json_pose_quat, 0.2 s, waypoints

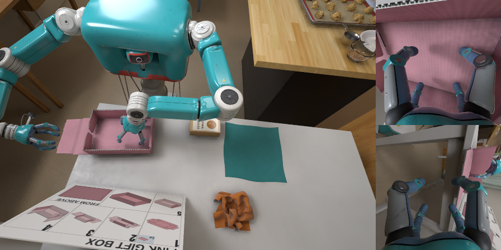R 481 -316 733, -14 87 -48, 65 44 62, 70, tips 0 -41 123, 42 0 123, 0 42 123, -42 0 123. L 429 24 788, 6 -31 -95, -80 55 -23, 100, tips 0 57 122, 57 0 123, 0 -57 123, -57 0 123. Base. Camera 726 267 1488, -47 -1 -88, -12 99 5
{"right": {"position": [0.481, -0.316, 0.733], "rotation": [0.232, -0.268, -0.818, -0.454], "gripper": 0.070, "thumb": [0.000, -0.041, 0.123], "index": [0.042, 0.000, 0.123], "middle": [0.000, 0.042, 0.123], "ring": [-0.042, 0.000, 0.123]}, "left": {"position": [0.429, 0.024, 0.788], "rotation": [0.046, 0.446, -0.880, 0.155], "gripper": 0.100, "thumb": [0.000, 0.057, 0.122], "index": [0.057, 0.000, 0.123], "middle": [0.000, -0.057, 0.123], "ring": [-0.057, 0.000, 0.123]}, "base": [0.000, 0.000, 0.000]}

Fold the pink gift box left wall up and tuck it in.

{"right": {"position": [0.481, -0.311, 0.726], "rotation": [0.236, -0.265, -0.812, -0.464]}, "left": {"position": [0.429, 0.025, 0.779], "rotation": [0.050, 0.446, -0.879, 0.162], "thumb": [0.000, 0.057, 0.124], "ring": [-0.058, 0.000, 0.123]}}
